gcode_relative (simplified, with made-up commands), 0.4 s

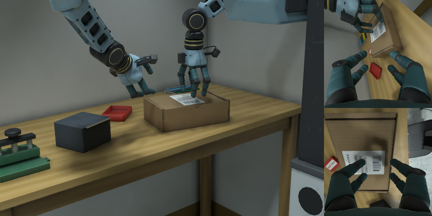R 495 -101 914, 3 -1 -100, -98 21 -3, 52, tips 19 -34 131, 19 34 131, -19 35 131, -19 -34 131. L 491 88 969, 37 -75 -55, -56 29 -78, 47, tips 19 32 131, 19 -31 131, -19 -31 131, -19 31 131. Base. Camera -599 816 1274, 78 -56 -28, -59 -81 -2

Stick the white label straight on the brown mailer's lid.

T1 G91 G1 X-23.6 Y-44.6 Z46.9 A0.0 B0.0 C0.0 S50.3
T1 M100 (thumb) 0.0 3.4 1.4
T1 M100 (index) 0.0 -2.5 0.3
T1 M100 (middle) 0.0 -1.8 0.9
T1 M100 (ring) 0.0 1.9 0.9
T2 G91 G1 X-0.8 Y-0.3 Z0.5 A0.0 B0.0 C0.0 S49.5
